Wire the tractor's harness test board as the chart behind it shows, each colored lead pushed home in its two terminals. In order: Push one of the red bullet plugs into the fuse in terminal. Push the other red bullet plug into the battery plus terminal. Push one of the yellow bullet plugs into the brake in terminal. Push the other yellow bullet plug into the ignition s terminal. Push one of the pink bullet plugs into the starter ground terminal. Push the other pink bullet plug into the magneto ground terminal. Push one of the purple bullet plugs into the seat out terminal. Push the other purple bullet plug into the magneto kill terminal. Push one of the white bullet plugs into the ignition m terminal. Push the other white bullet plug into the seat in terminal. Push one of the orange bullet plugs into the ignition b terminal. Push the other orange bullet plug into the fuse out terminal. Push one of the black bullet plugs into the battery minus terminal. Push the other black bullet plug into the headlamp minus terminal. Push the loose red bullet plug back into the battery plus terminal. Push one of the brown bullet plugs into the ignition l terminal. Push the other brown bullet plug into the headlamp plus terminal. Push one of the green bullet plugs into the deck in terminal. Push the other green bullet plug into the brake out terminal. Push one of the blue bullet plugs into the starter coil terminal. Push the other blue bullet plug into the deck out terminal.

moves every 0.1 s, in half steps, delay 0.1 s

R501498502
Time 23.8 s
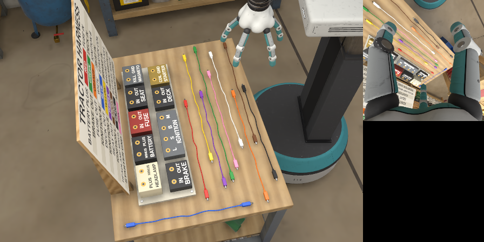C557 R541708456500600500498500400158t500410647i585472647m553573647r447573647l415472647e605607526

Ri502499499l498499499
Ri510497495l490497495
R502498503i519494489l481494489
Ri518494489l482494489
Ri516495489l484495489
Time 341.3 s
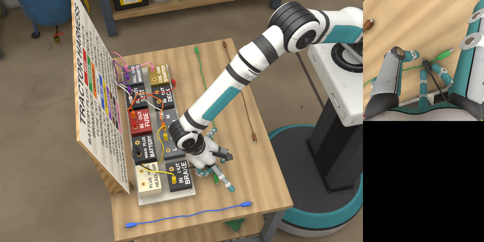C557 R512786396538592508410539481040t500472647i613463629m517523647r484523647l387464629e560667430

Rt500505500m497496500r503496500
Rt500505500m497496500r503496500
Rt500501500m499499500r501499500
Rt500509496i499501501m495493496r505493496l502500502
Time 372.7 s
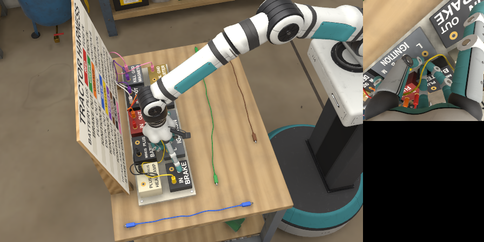C557 R470776410505600501402505481006t500490647i610465632m507508647r493509647l390464632e554670440

Rt500505500m495494501r506494501
Rt500506499m494493499r506494500
Rt500508500r507493499
Rm495496497r505495497
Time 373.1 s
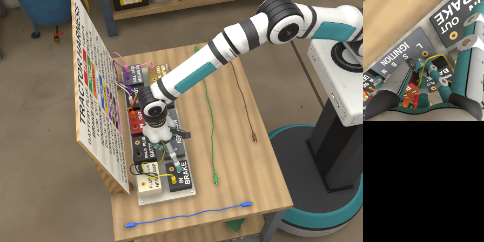C557 R470776410505600501402505481000t500493649i610465632m506506651r494506651l390464632e554670440

Rt500517489i501499499m487485490r513485490l499500499
Rt500529477i498500501m479474480r520475481l502500502
Rt500536467i495501504m475467472r524470473l505501504
R504496502i493502505m475469472l506502505
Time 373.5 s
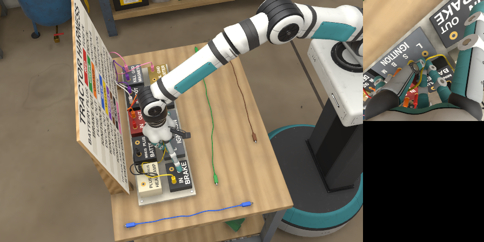C557 R470776410505600501402505481000t500494649i608465633m505504650r495502649l392465634e554670440

R507492503i494502505l506502505
R515486504t500537469i494502505r524473474l506502505
R526480506i494502504
R536476507i495502504
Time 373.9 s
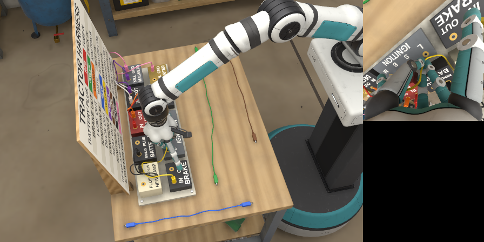C557 R472774410505600501402505481000t500493649i602467638m505503650r495501649l398467639e556666441

R549474508i498501502
R556474508i497501502
R559476509i501500500
R556482508
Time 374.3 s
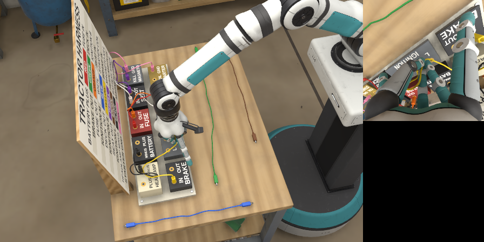C557 R484769411505600501402505481000t500493649i596469643m505503650r495501649l400467640e564655442

R548486506
R537490504i501500499
R525492505i498501501
R512494504i497501502
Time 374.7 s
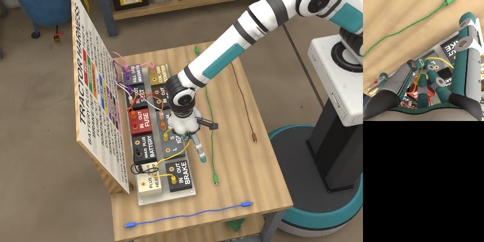C557 R492767412505600501402505480000t500493649i598468641m505503650r495501649l400467640e569649443

R507498503i496501502
R504498502
hold
Ri497501501
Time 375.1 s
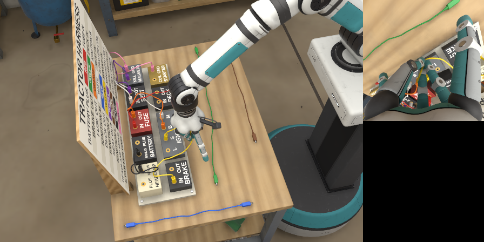C557 R493767412505600501402505480000t500493649i594470643m505503650r495501649l400467640e569648443

Ri497501502
Ri496501502
R497498502499502503500t500532474i499500500m479475478r520479481l499500499
R489498502498502508500t500511488i509497494m492493491r507496493l494498496
R481498501496500515500t500484497i518494488m508516498r491518499l493498495
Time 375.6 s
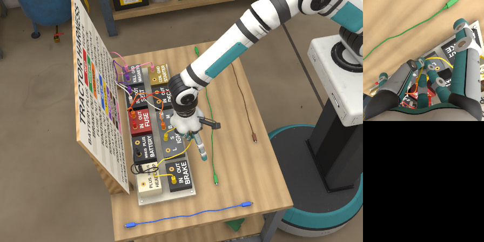C557 R491767412503600501402503481000t500492648i592470644m506503650r494501649l399467639e569648443

R471500500496500519500t500470498m516527497r484528499l491497493
R464500500496500522500t500465501i512496491m517529498l492498493
R463498499495500525500t500480501i508497493r487520499l494498495
R466496499496500522500t500494500m506509500
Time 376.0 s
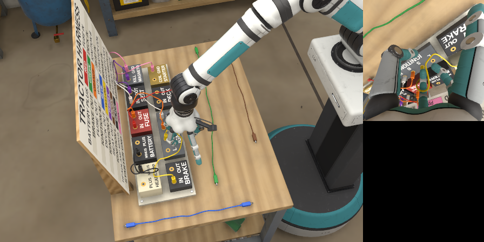C557 R483767411487599497403486481055t500461647i610464632m520528646r480526648l391465632e570647444

R473496499496500519500i503499497l496499496
R477496501497500517500r499502500l498499498
R483492500t500501500
R487484499
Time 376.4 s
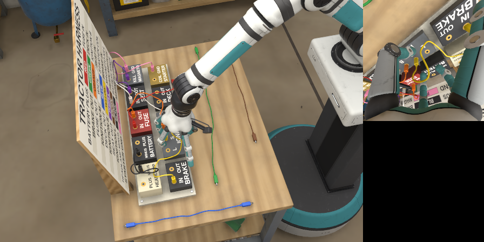C557 R477766411476597495405476482061t500461647i612463629m522531647r477531647l387463629e570647444

R490476500
R490468500501500497500
R490460500501500494500
R489454498500500490500
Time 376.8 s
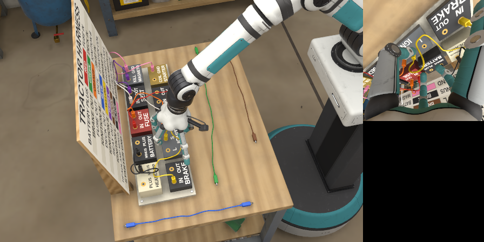C557 R475760410478597496404478481060t500462647i612463629m522531647r477531647l387463629e570647445

R491450497503500486500
R492456496503500483500
R495466496503500483500
R499478498502500489500
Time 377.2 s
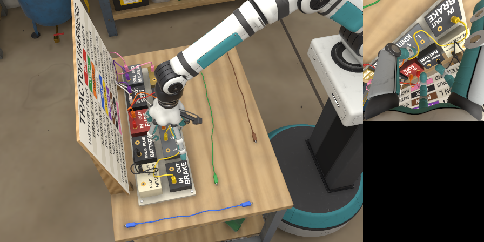C557 R473751409490599498402489481060t500462647i612463629m522531647r478531647l387463629e568649444

R501488502
hold
hold
hold
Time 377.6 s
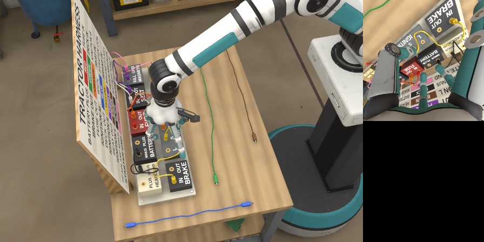C557 R473750408492600498402491481060t500462647i612463629m522531647r478531647l387463629e567650444

R488494486t500502500m499498500r501498500
R474490469t500505500m497495500r503496500
R465492456
R459494450t500505500m497495500r503496500
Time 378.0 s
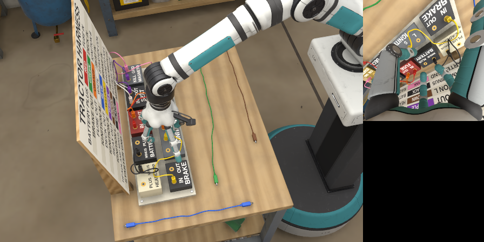C557 R468748402492600499402491481053t500466647i612463629m520528647r479528647l387463629e563656440

R458498449t500505500m497495500r503496500
R458504449t500505500m497496500r503496500
R460518452t500504499i500500501m497496499r503496499
R465534459t500512495i498501503m492490495r508490495l503501503
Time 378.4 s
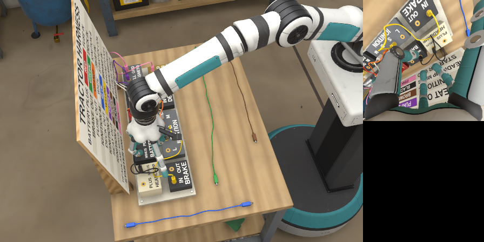C557 R457751389492600499402492481040t500472646i613463629m517522646r483523646l387463629e555673434

R475548471t500502499i500500501m498498499r502498499l500501500
R486554483t500498501m501502501r499501501l500500499
R496542493t500494503i501500499
R502526499l497499497
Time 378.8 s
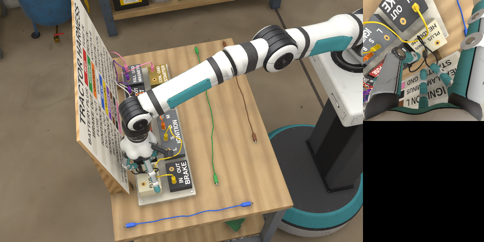C557 R454762385492600499402492481038t500473646i612463630m516522646r484522646l391465633e551687430

R503510501
R502504503
hold
Rl497499497
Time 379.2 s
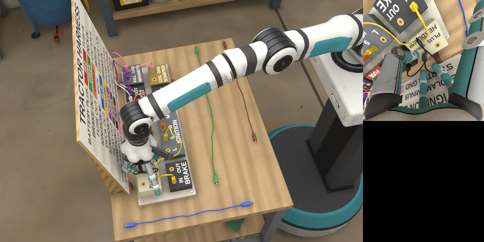C557 R454763385491600498402491481040t500472647i613463629m516522647r484522647l389464631e551688430

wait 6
R504502502t500503500m498497500r502498500l499499499
R502506503t500505500m497496500r503496500
R499506503t500505500m497496500
R499504503t500505500m497496500r503496500l499500499
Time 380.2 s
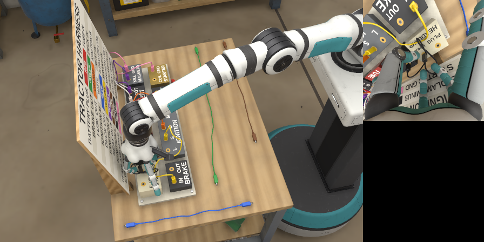C557 R454764385491600498402491481034t500475647i613463629m515520647r485520647l388463630e551689430

R501502502t500505500m497496500r503496500
R501500502t500505500m497496500r503496500
R500498500t500505500m497496500r503496500
Rt500505500m497495500r503496500
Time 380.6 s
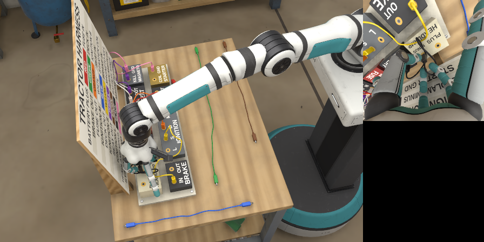C557 R453765385491600498402491481023t500481647i613463629m511516647r488516647l389464631e550692430

Rt500505500m497495500r503496500
R502496503t500505500m496495500r503496500
Rt500505500m496495500r503495500
Rt500504498i499500500m497497498r503497498
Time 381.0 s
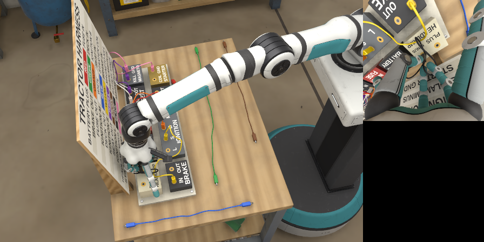C557 R453765385491600498402491481011t500487647i613463629m508511647r491511647l389464631e550692430

R505500504t500512493i496501503m493490493r507490493l501500500
R505504504t500501500i501500500m498498499r502498499l498499498
R505506504t500505498i498501502m496495497r504495497l499500499
R505508504t500502500i498501502m497497499r503497499l499500499
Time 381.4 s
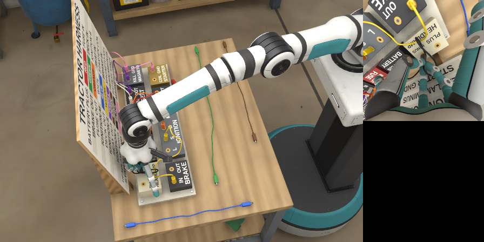C557 R453765385491600498402491481002t500492645i612464630m506507646r494508646l390464632e550691430

R504512502t500503498i496501504m497497498r503497498l501500501
R504516502i495501504m496496498r504496498l502501501
R505518504t500505497i494502505m496495497r504495497l502501501
R505518504i494502505r505495497l503501502
